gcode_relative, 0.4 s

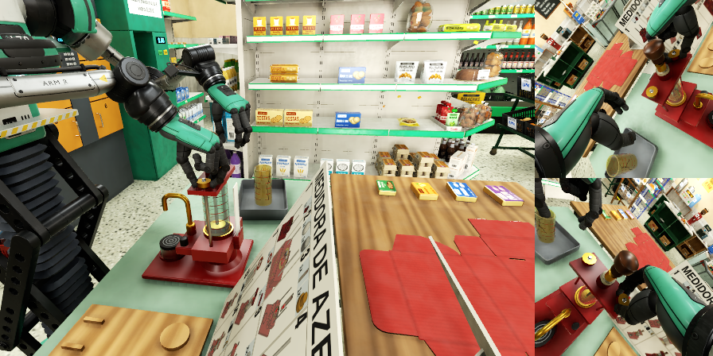R 477 -51 1007, 0 0 -100, 94 35 0, 16, tips 15 29 124, 24 57 124, 7 62 125, -10 40 61, -21 40 55. L 478 139 1032, 1 0 -100, -88 47 -1, 44, tips 15 -17 124, 24 -76 126, 6 -76 125, -10 -40 66, -21 -39 60. Camera 691 -558 1255, -16 90 -41, 99 17 -1

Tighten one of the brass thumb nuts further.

T1 G91 G1 X0.5 Y-0.6 Z-0.1 A0.2 B0.1 C-23.7 S0.0
T1 M100 (thumb) -1.8 -6.1 6.9
T1 M100 (index) 1.4 3.3 2.7
T1 M100 (middle) 0.7 2.4 2.1
T1 M100 (ring) 0.1 0.9 -2.5
T1 M100 (little) 0.1 0.5 -1.4
T2 G91 G1 X0.1 Y-0.1 Z0.0 A0.0 B0.0 C0.0 S43.3
